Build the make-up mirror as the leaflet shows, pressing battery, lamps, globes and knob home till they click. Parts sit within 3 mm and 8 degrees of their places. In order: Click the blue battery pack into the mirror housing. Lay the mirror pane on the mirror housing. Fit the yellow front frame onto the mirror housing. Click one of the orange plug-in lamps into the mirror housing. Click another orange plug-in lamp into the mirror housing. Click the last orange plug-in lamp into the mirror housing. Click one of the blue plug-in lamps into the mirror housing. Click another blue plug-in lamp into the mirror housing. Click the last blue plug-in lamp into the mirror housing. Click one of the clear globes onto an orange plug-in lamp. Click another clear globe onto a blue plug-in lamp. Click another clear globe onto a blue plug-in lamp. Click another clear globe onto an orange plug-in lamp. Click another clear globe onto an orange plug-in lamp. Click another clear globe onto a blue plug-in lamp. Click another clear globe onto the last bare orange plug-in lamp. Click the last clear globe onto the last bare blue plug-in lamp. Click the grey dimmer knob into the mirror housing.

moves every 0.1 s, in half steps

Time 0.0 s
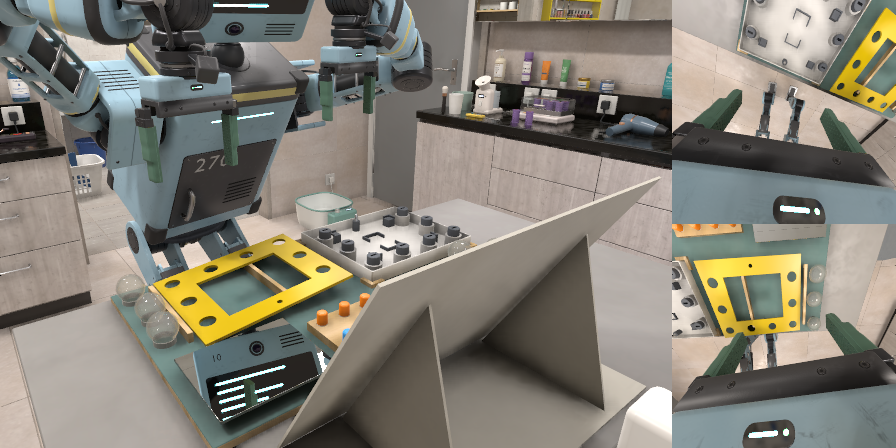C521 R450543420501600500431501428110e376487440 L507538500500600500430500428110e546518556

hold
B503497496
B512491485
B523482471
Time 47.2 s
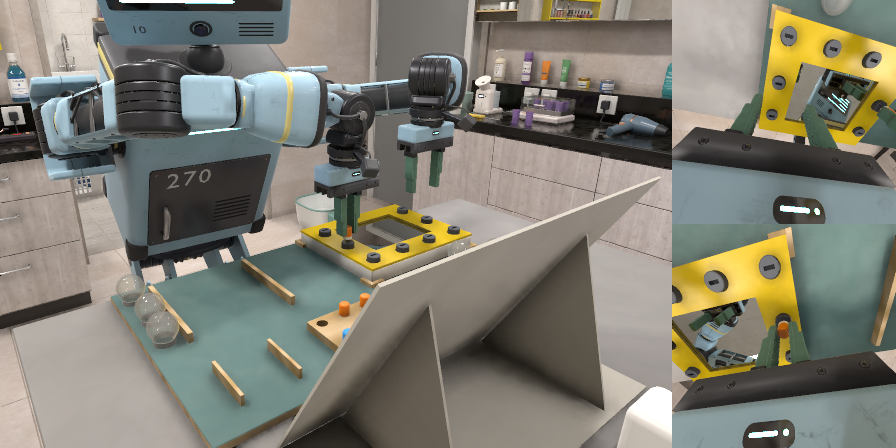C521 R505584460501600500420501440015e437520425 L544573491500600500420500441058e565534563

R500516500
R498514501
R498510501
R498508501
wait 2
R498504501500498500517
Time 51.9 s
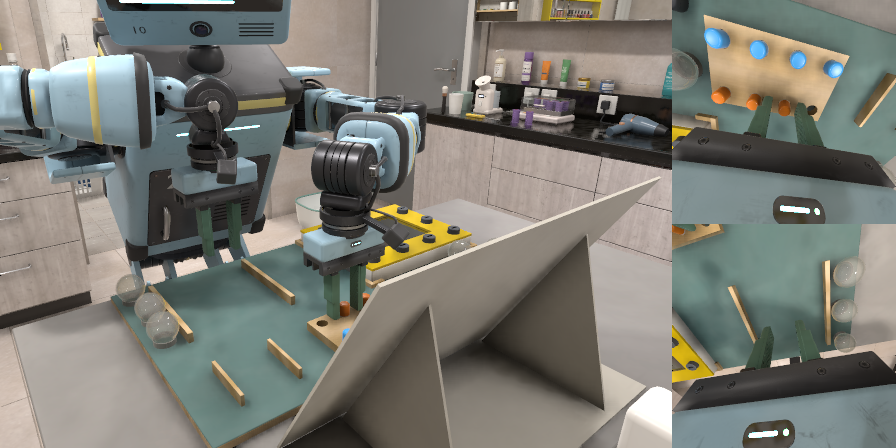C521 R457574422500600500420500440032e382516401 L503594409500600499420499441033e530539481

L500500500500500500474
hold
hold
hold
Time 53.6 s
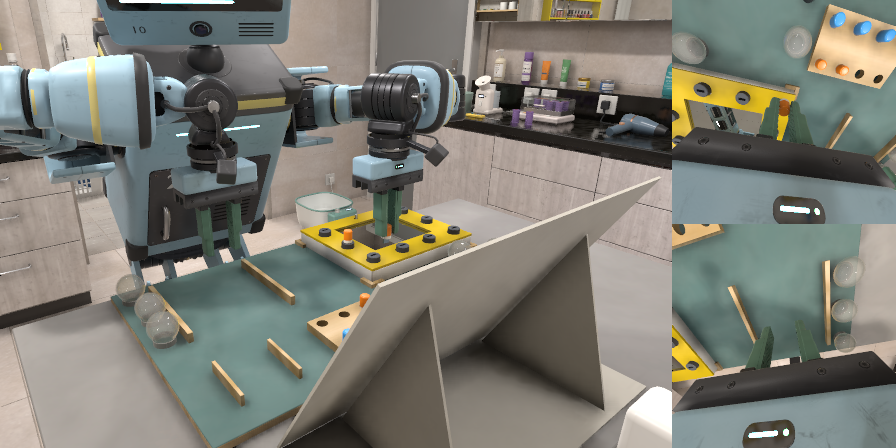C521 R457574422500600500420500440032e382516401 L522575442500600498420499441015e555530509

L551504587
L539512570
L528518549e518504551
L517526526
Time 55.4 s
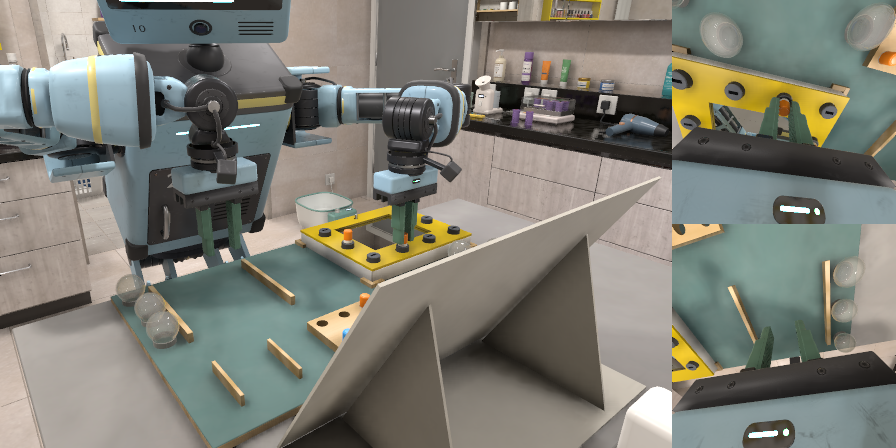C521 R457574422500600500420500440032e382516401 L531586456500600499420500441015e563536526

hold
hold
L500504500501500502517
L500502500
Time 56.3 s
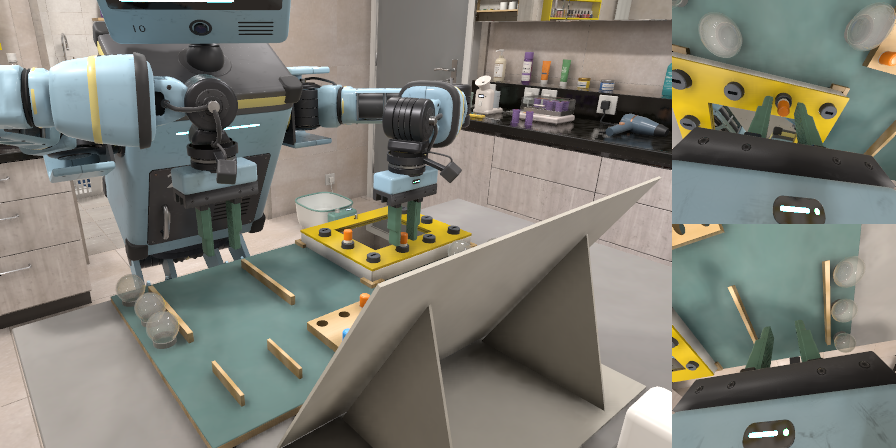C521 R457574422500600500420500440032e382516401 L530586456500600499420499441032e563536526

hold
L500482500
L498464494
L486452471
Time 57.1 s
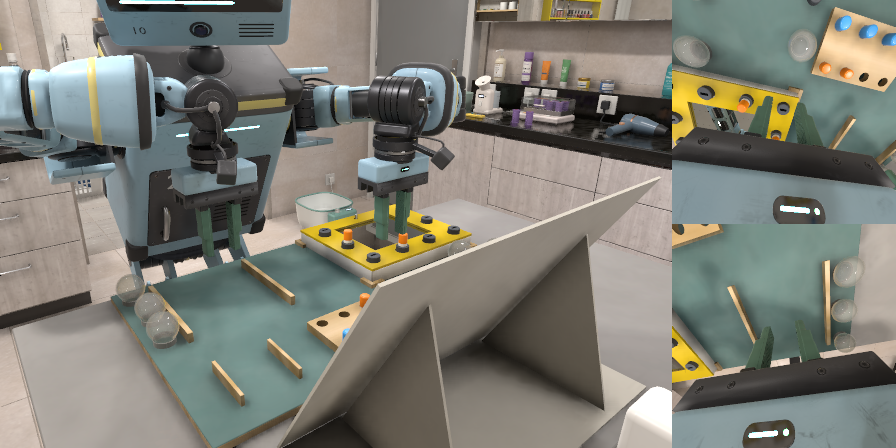C521 R457574422500600500420500440032e382517401 L522576437500600500420500441032e555531509

L454520402500500500500e440504410
L455532404e435512414
L457538410e436518427
L468552437e450524447
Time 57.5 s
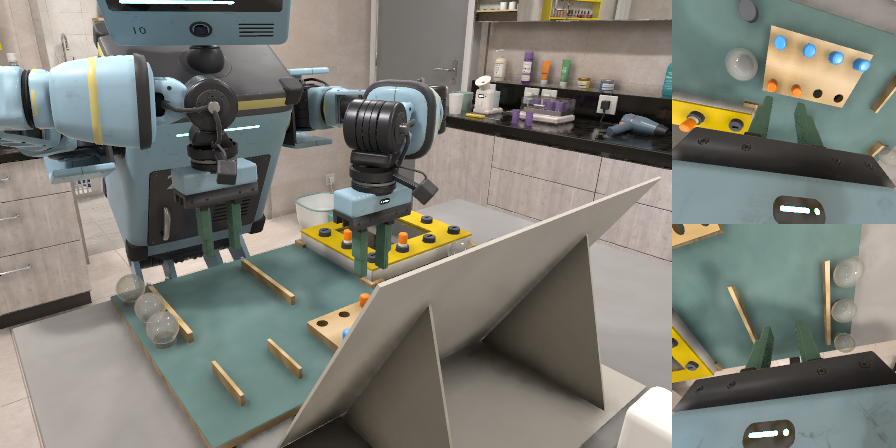C521 R457574422500600500420500440032e382517401 L512584418499600501420500441032e541533491

L483556464
L494552485
L500544496
L500524500
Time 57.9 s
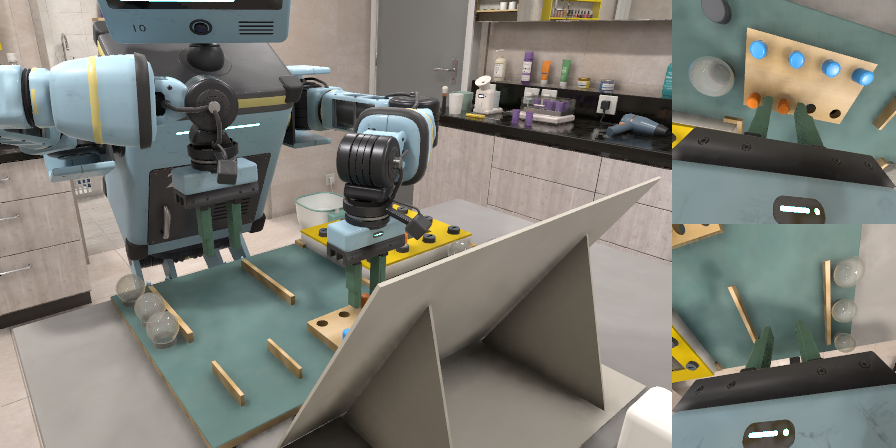C521 R457574422500600500420500440032e382516401 L511594415500600500420500441032e537538487

L500510500
L500504500
hold
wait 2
L500500500500500500475
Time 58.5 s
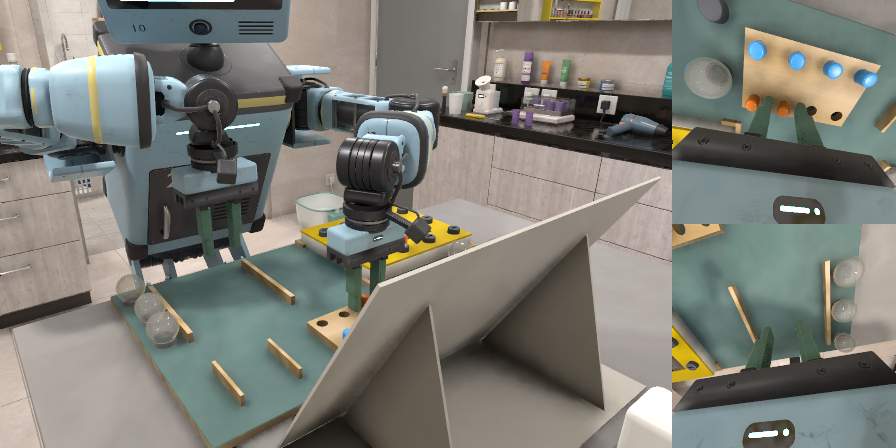C521 R457574422500600500420500440032e382516401 L511594415500600500420500441032e537539487

hold
hold
hold
hold
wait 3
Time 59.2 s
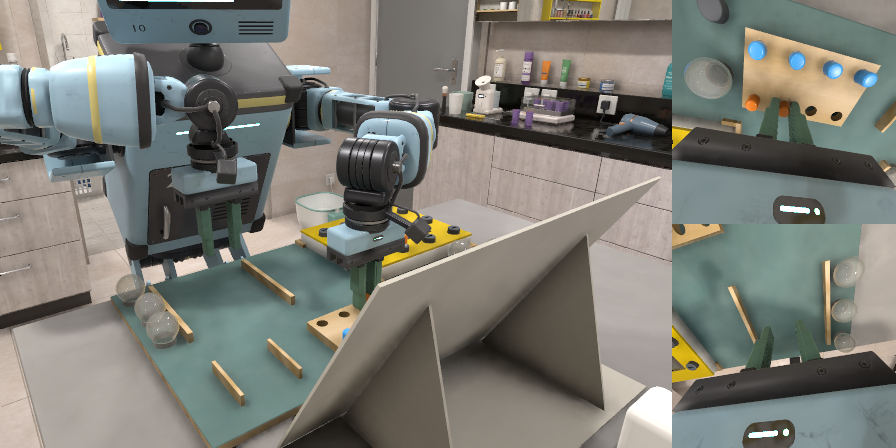C521 R457574422500600500420500440032e382516401 L511594415500600500420500441015e537539487

L500482500
L503464501
L512444514
L527434534
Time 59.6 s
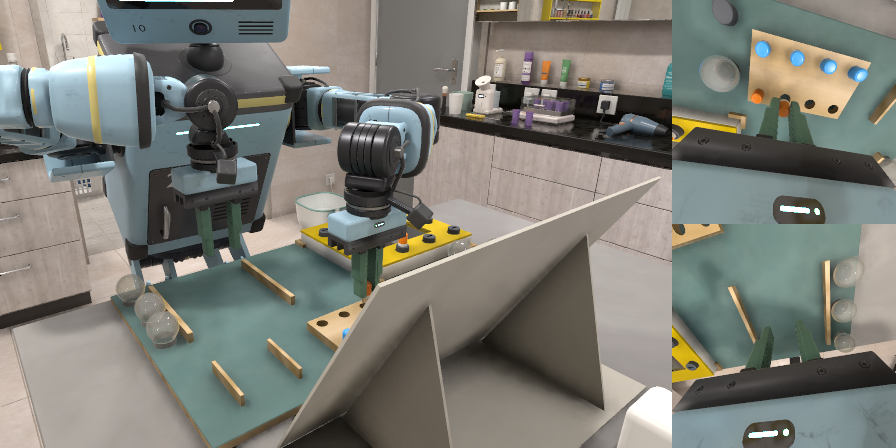C521 R457574422500600500420500440032e382516401 L512587416500600500420500441015e539536488

L544440556e550468553
L557456572e557472565
L563470582
L564474584
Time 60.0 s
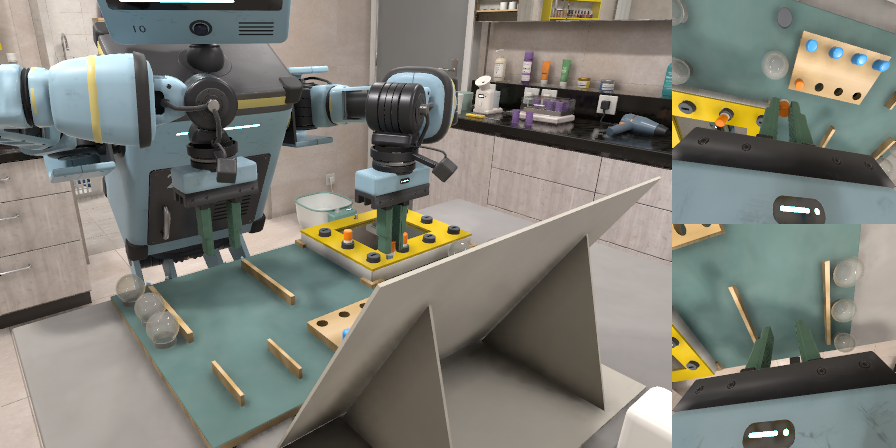C521 R457574422501600500420500440032e382516401 L523577430500600499420499441015e550530502

L564486584
L566486583
Re500502500 L567490585e539498590
L565494586e533498592
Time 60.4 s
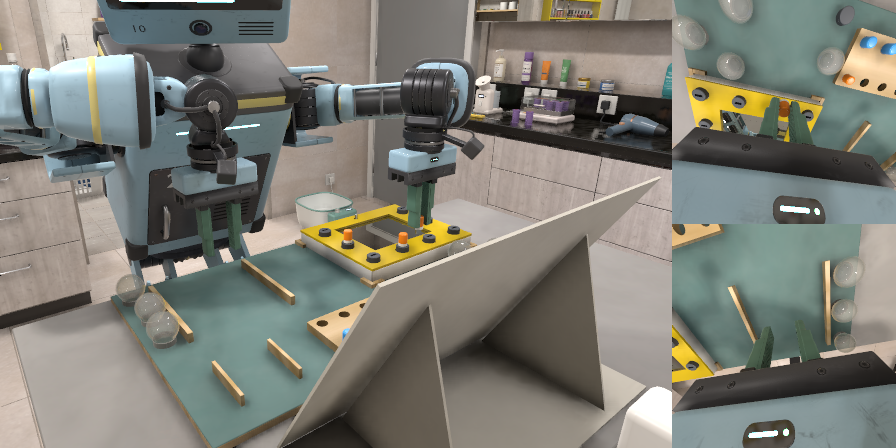C521 R457574422500600500420500440032e382516401 L537574448500600499420499441015e560531521

L565498586e528504595
L566502583
L563508582
L559514577
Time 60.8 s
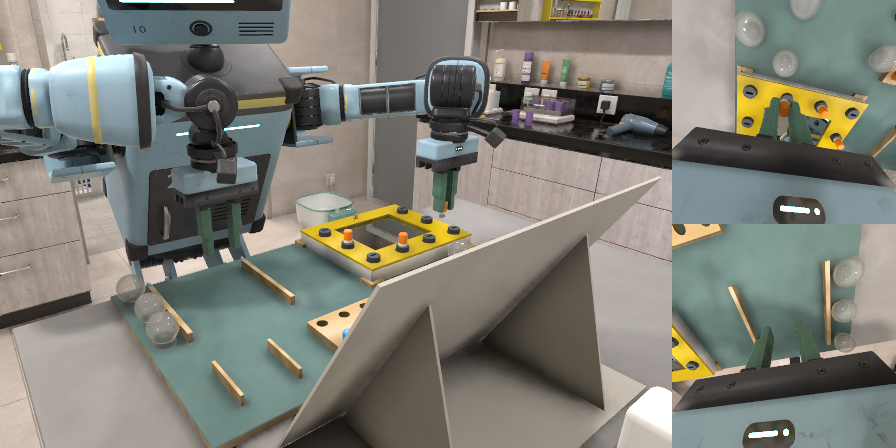C521 R457574422500600500420500440032e382516401 L551574467500600499420499441015e565533541

L548520560
L532524543
L518528523
L507528508
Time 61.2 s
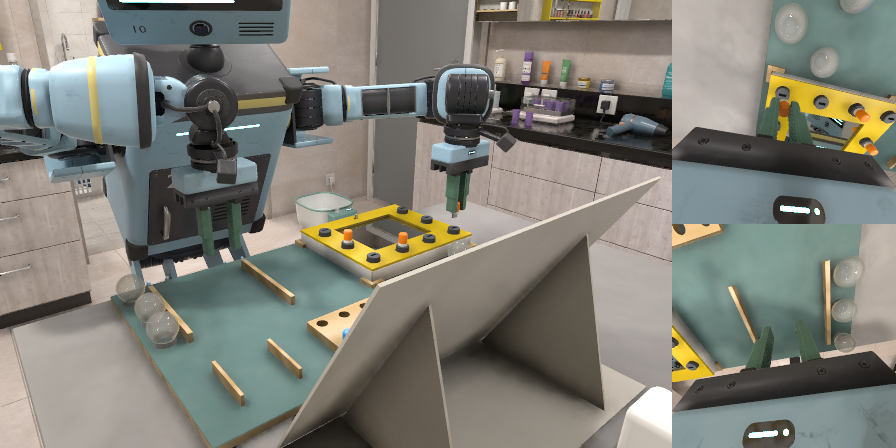C521 R457574422500600500420500440032e382516401 L559579477500600499420499441015e566536552

L500520500
L499510498
L500502500
hold
hold
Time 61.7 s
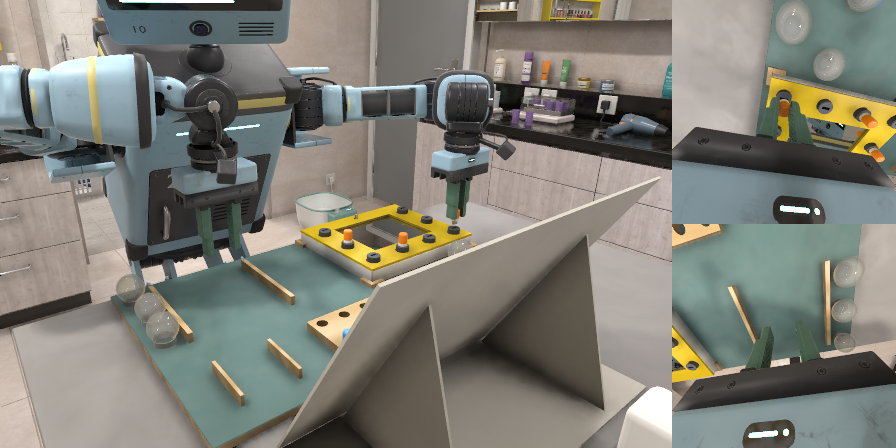C521 R457574422500600500420500440032e382516401 L559582477500600500420500441015e566537553

hold
L500506500
L498514501
L499518503
L500518500
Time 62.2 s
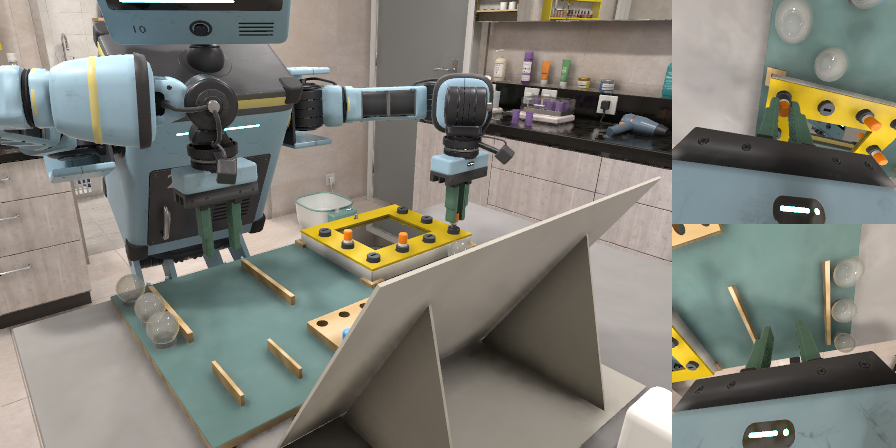C521 R457574422500600500420500440032e382516401 L559585477500600500420500441015e566538553

L500516500
L500516500e500498500
hold
hold
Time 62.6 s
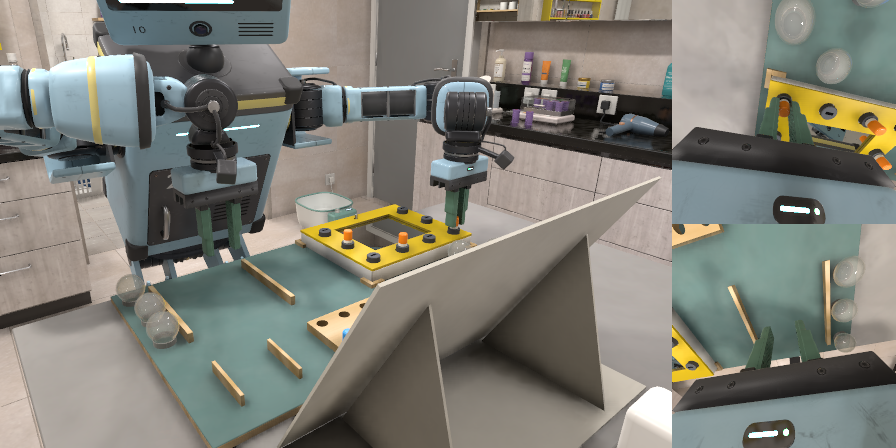C521 R456574422500600500420500440032e382516401 L559586477500600499420500441015e566537553

hold
L500506500502500499517
L500502500
hold
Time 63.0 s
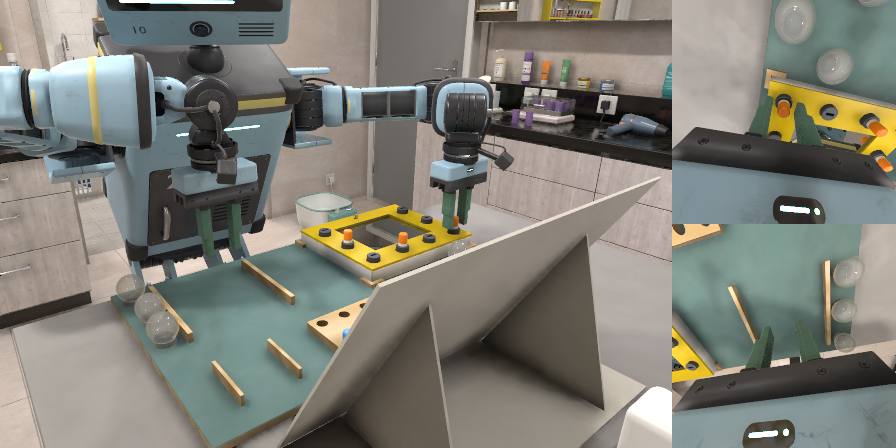C521 R457574422500600500420500440032e382516401 L559587477500600500420500441032e566538553

hold
L500498500
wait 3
L500484500
L498468496
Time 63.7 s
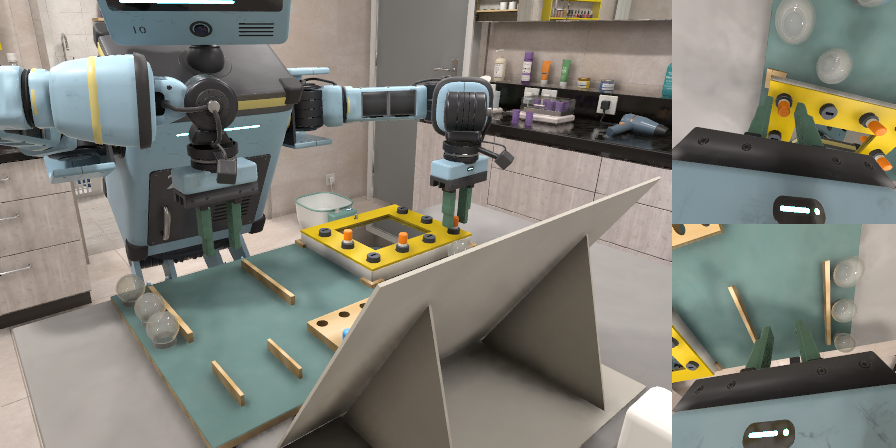C521 R457574422500600500420500440032e382516401 L559585477500600500420500441032e566537553

L489450483
L475442465
L459452441
L448470426e492478417
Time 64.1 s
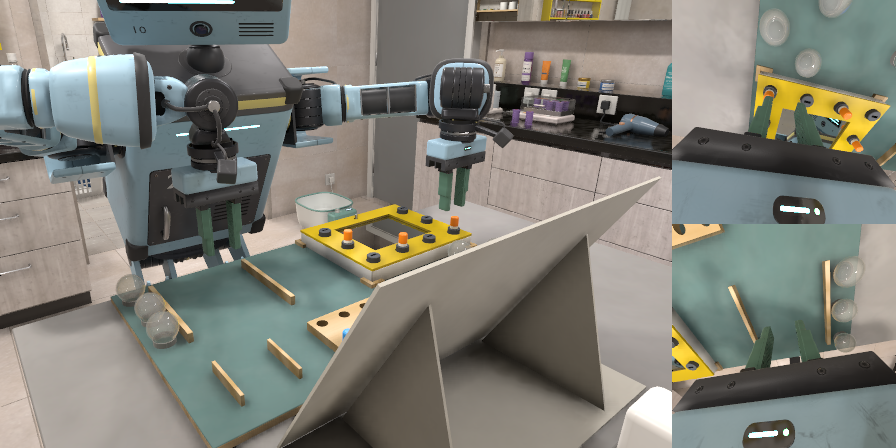C521 R457574422500600500420500440032e382516401 L554575470500600500420500441032e566533544

L444484419e487478410
L441494418
L441500418
L441506418
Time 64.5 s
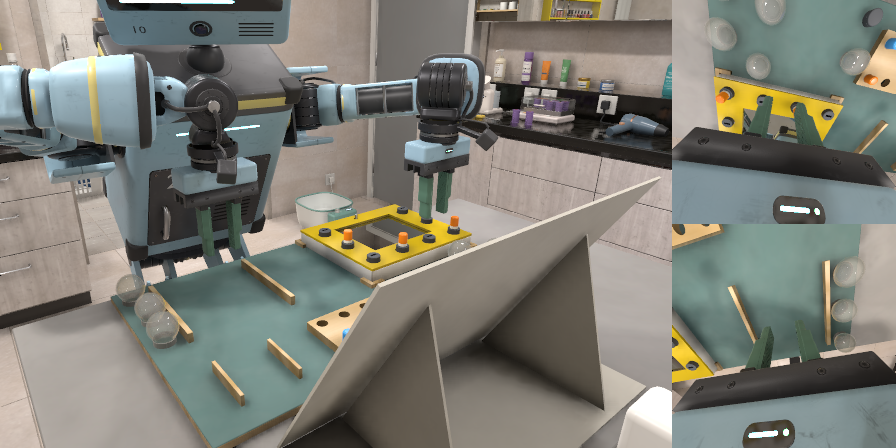C521 R457574422500600500420500440032e382516401 L541573452500600501420501441032e562530524

L441510418
L441514418498500501500e463496418
L444520419
L444528421
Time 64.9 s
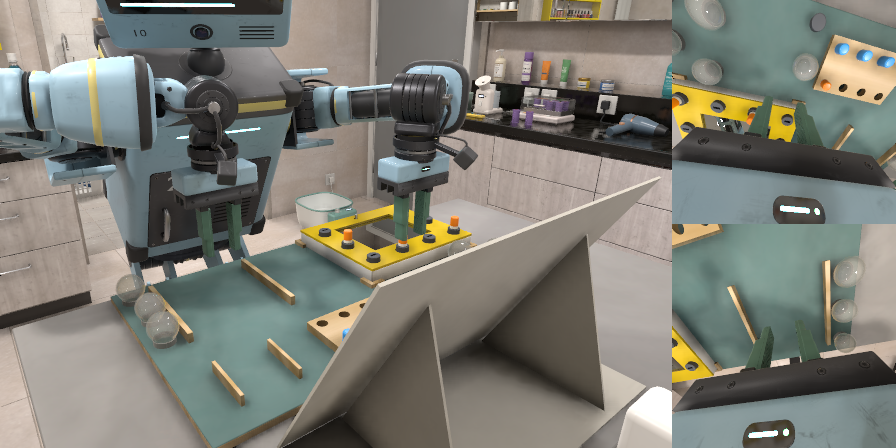C521 R456575422500600500420500440032e382517401 L529576434500600501420500441032e553530506

L447538427
L455550436
L471558460
L489558483
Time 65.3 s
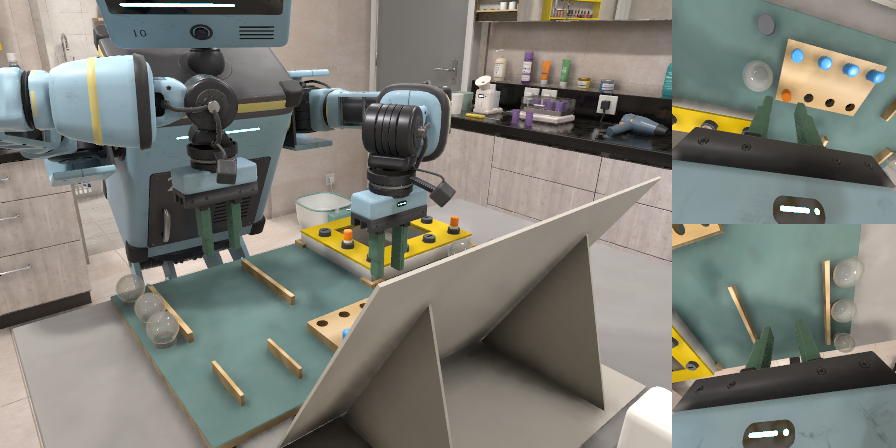C521 R456574422500600500420500440032e382517401 L519586421500600501420500441032e544535493

L499548498e500520500
L501536502e501512502
R500500500 L500522500
R498502501500500500500 L500514500
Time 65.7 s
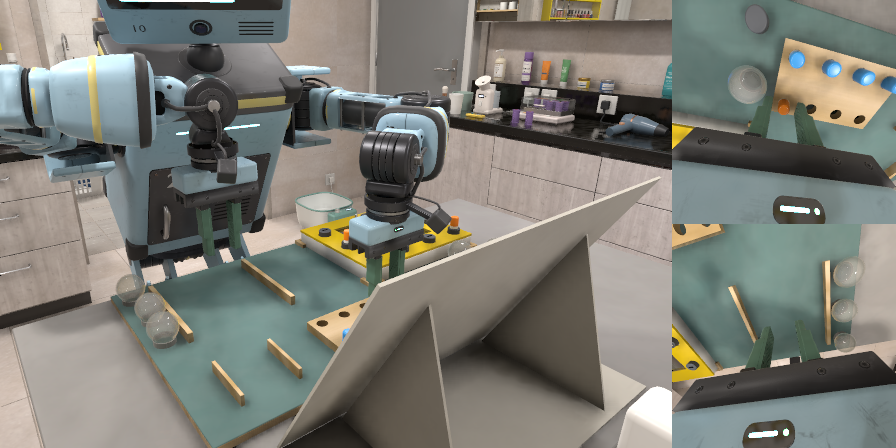C521 R457574422500600500420500440032e382516401 L519594421500600500420500440032e544539493

R500500500
L500500500
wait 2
L501500502500500500475
hold
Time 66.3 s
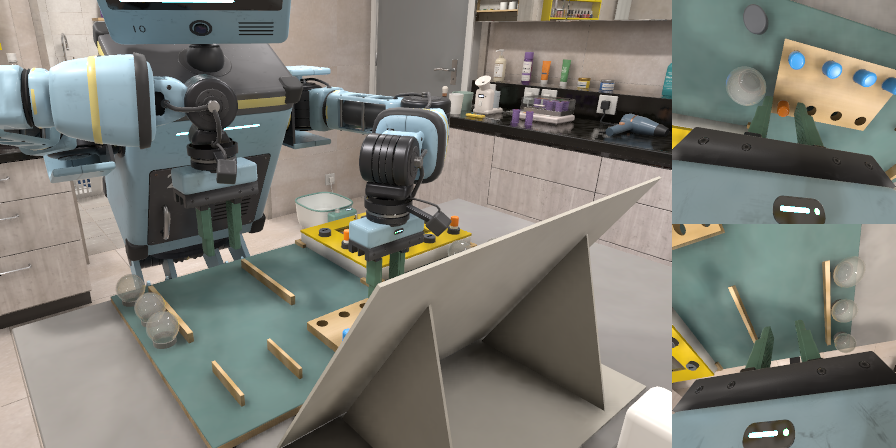C521 R457574422500600500420500440032e382516401 L519594421500600500420500441031e544539493

L500500500
hold
hold
hold
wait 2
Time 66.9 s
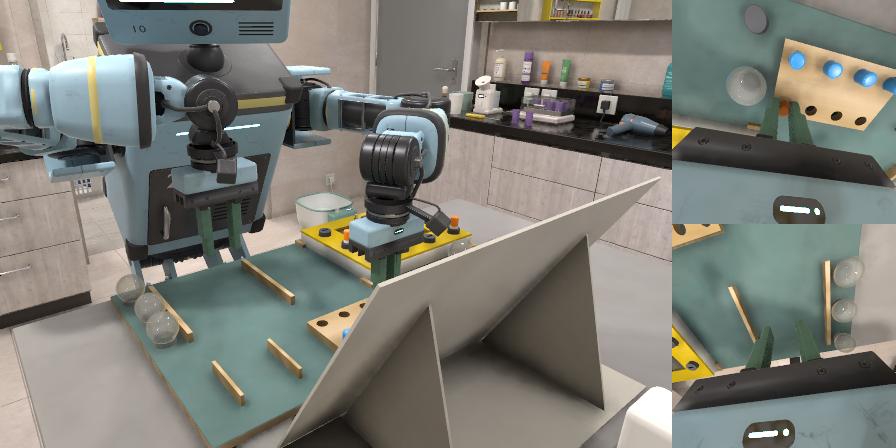C521 R457574422500600500420500440032e382516401 L519594421500600500420500440015e544539493

L500484500
L501464502
L503440514
L509426533
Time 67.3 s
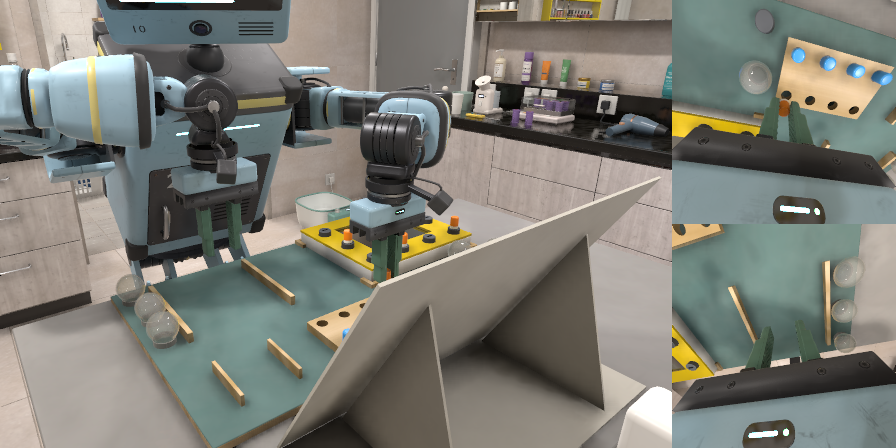C521 R457574422500600500420500440032e382516401 L519585423500600500420500441015e545536494

L513432559e534460547
L519448583e546468566
L522462597
L522476603
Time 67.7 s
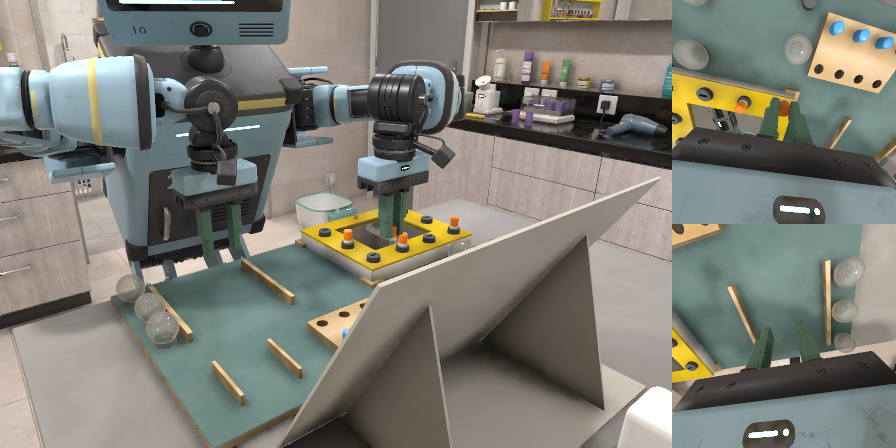C521 R457574422500600500420500440032e382517401 L523574441500600499420500441015e554530508

L522478601
L522488603
L523492605
L523496605
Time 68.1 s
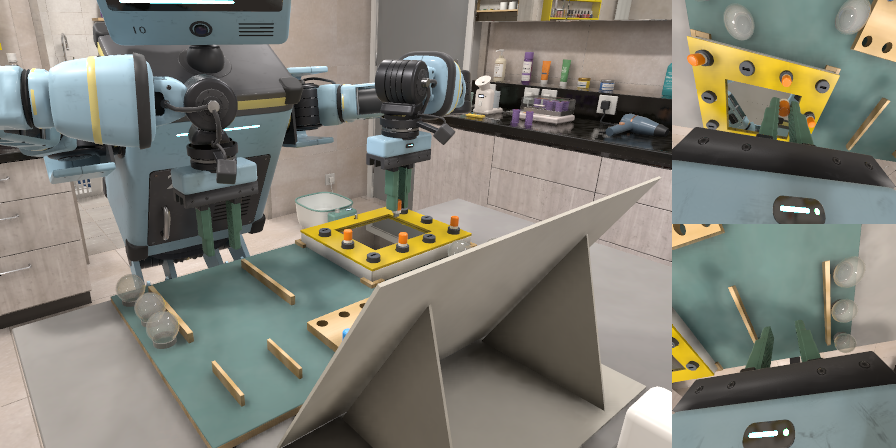C521 R457574422501600500420500440032e382516401 L528572463500600499420500441015e563530528

L523498605
L523502605e512506605
L523506605e506506610
L522510603e499510615
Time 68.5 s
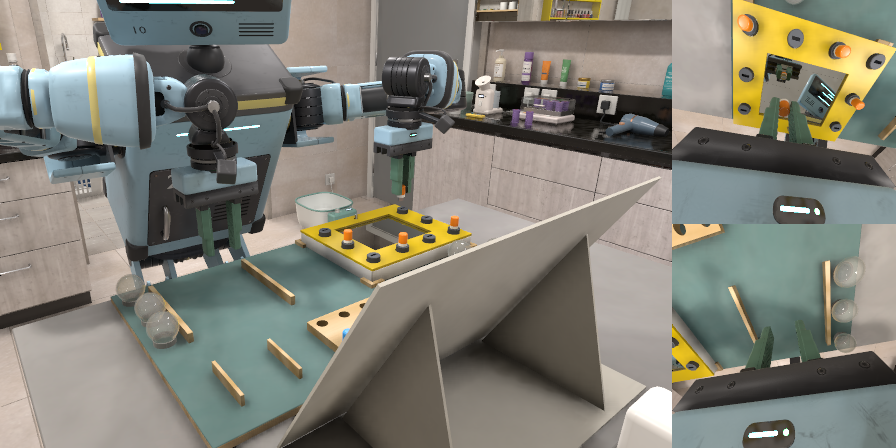C521 R457574422501600500420500440032e382516401 L533572486500600499420500441015e566532551

L522516601
L520520593
L515524574
L510528552
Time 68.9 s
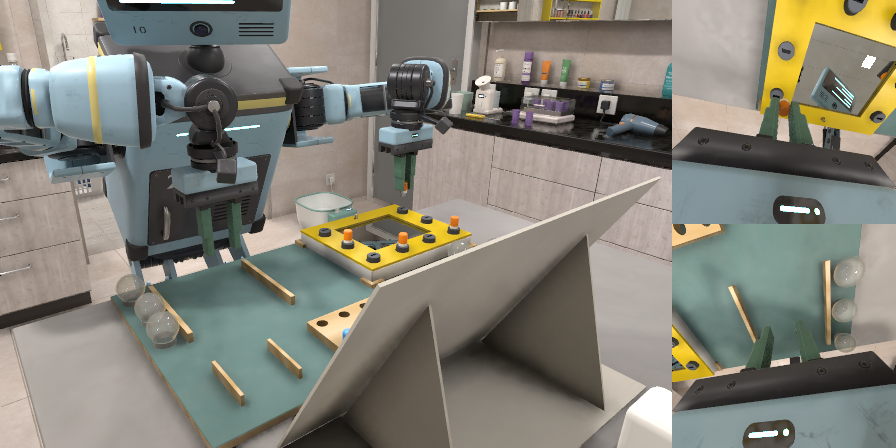C521 R457574422501600500420500440032e382516401 L537577504500600500420500441015e563536573

L507528527
L504528509
L501520502
L500510500
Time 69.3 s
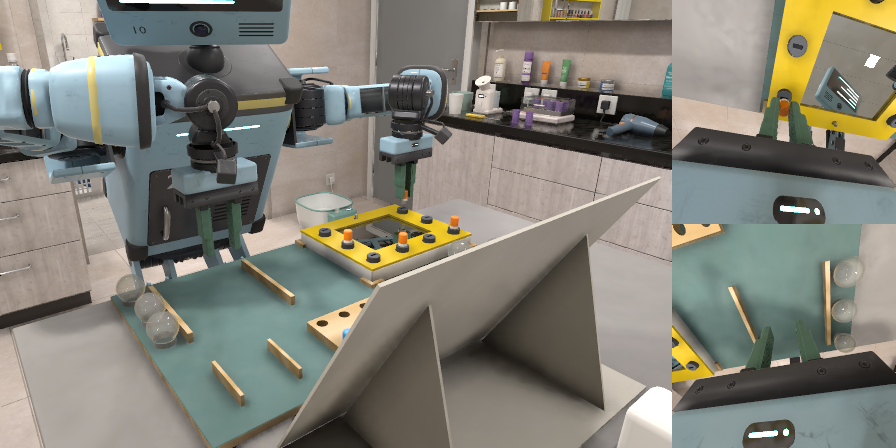C521 R457574422500600500420500440032e382516401 L537582506500600500420500441015e561537578

hold
hold
hold
L499506498
L499514498
